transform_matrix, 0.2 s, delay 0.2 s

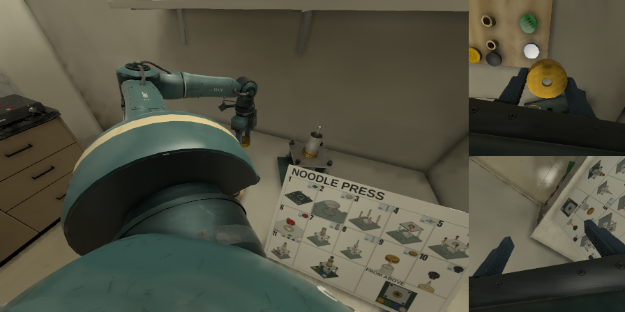R 407 -90 360, 0 0 -100, 0 100 0, 110. L 319 574 179, 1 1 -100, 83 56 1, 57. Base. Head 66 42. Camera 63 77 590, 30 69 -66, 92 -40 0
right matrix: -1.000 0.001 0.001 0.407 0.001 1.000 0.000 -0.090 -0.001 0.000 -1.000 0.360; gripper: 0.110
left matrix: -0.556 0.831 0.008 0.319 0.831 0.556 0.010 0.574 0.004 0.012 -1.000 0.179; gripper: 0.057
base: 0.000 0.000 0.000
head: 1.159 0.726

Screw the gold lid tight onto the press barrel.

right matrix: -1.000 0.001 0.001 0.407 0.001 1.000 0.000 -0.091 -0.001 0.000 -1.000 0.360
left matrix: -0.636 0.771 0.010 0.402 0.771 0.636 0.008 0.536 0.000 0.012 -1.000 0.220; gripper: 0.048
